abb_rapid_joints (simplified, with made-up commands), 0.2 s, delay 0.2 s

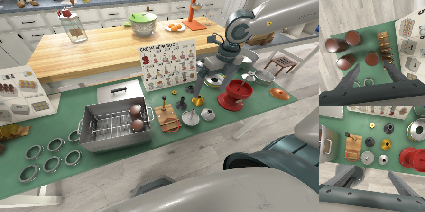R joints -26 124 22 133 -72 64 -127, 421 -362 260, 0 0 -100, 0 -100 0, 128. L joints 106 68 -121 60 -76 80 -105, 579 717 171, 0 -1 -100, 100 -7 0, 90. Torso joints 694. Base. Camera 126 -23 652, 58 -20 -79, -32 -95 0
T_ROB_R: MoveAbsJ [-26.2,123.9,21.6,132.8,-72.2,63.7,-127.3], v10, fine, tool0;
T_ROB_R: g_MoveTo 128.0;
T_ROB_L: MoveAbsJ [106.2,67.9,-120.8,60.0,-76.2,79.6,-105.1], v10, fine, tool0;
T_ROB_L: g_MoveTo 90.2;
Set_torso [694.1];
Set_base [0.0,0.0,0.0];

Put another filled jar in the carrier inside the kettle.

T_ROB_L: MoveAbsJ [105.1,67.7,-120.9,60.1,-76.4,78.0,-104.9], v30, fine, tool0;
Set_base [-0.1,-0.1,0.0];
